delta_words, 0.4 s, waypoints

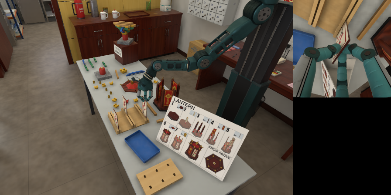R 6 715 875, -1 100 0, 89 1 46, 0, tips 0 -11 152, 6 3 152, -6 3 152. Base. Camera 896, 1 62 78, 100 -2 0

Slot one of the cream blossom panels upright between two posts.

R right 59 up 135 away 76 tipnear 1 ccw 1 tipright 1 open 18t500522487i476486481m523485481 B500500500
